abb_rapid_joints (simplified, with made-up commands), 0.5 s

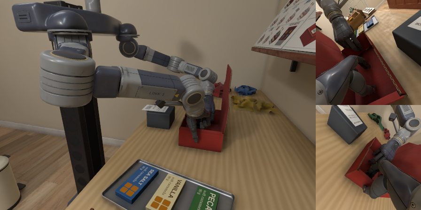R joints 48 82 -102 88 111 -48 -65, 499 -124 45, 18 0 -98, 1 100 0, 20, tips 15 28 123, 24 63 125, 6 63 124, -10 41 63, -21 40 57. L joints 29 70 -90 73 100 -59 -54, 506 25 18, 1 -1 -100, -1 100 -1, 60, tips 15 -12 125, 23 -83 125, 6 -90 126, -10 -40 66, -21 -39 59. Torso joints 531. Base. Camera 526 -714 378, -27 90 -34, 96 28 -1
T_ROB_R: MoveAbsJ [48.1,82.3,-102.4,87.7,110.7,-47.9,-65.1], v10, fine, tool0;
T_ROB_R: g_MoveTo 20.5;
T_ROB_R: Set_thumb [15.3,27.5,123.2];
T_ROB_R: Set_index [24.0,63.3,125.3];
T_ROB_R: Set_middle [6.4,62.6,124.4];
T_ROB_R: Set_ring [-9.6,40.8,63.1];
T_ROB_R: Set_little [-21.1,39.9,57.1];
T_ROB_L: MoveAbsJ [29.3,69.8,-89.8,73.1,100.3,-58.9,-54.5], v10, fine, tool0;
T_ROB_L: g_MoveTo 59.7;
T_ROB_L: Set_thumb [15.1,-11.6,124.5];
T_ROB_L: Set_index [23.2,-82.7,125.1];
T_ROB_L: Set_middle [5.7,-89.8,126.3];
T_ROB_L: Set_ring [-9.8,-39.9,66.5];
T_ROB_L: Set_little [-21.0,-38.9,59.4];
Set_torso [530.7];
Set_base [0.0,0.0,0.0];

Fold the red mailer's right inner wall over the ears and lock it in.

T_ROB_R: MoveAbsJ [47.6,82.8,-102.9,87.4,110.3,-48.5,-64.1], v20, fine, tool0;
T_ROB_R: g_MoveTo 1.9;
T_ROB_R: Set_thumb [16.6,40.3,120.5];
T_ROB_R: Set_index [22.7,53.1,123.3];
T_ROB_R: Set_middle [6.0,55.2,123.1];
T_ROB_R: Set_ring [-9.6,40.8,61.9];
T_ROB_R: Set_little [-21.1,39.9,56.1];
T_ROB_L: MoveAbsJ [29.2,68.2,-90.8,72.1,98.9,-58.3,-55.2], v30, fine, tool0;
T_ROB_L: g_MoveTo 61.1;
T_ROB_L: Set_thumb [15.0,-9.0,124.5];
T_ROB_L: Set_index [23.3,-83.8,125.2];
T_ROB_L: Set_middle [6.6,-83.7,125.1];
T_ROB_L: Set_ring [-9.9,-39.9,66.6];
T_ROB_L: Set_little [-21.0,-39.2,59.4];
Set_base [-0.1,0.0,0.0];
